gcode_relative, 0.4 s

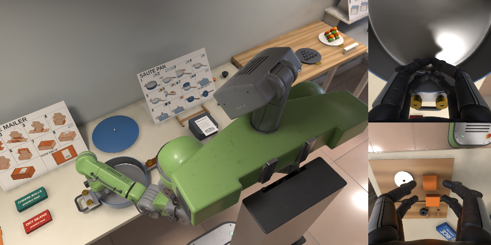R 405 -459 886, 0 1 -100, -3 100 1, 52, tips 18 -34 147, 18 34 146, -18 34 147, -18 -34 147. L 448 440 854, 0 0 -100, -100 -9 0, 0, tips 19 8 146, 18 -5 146, -18 -6 146, -18 6 146. Base. Camera -262 354 2041, 57 -28 -77, -48 -88 -3

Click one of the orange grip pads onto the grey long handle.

T1 G91 G1 X-0.1 Y0.4 Z0.3 A0.0 B0.0 C0.0 S52.3
T2 G91 G1 X0.5 Y15.6 Z-0.1
T2 M100 (middle) 0.0 -1.0 -0.3
T2 M100 (ring) 0.0 1.0 -0.2
M100 (base) 0.0 -0.1 0.1
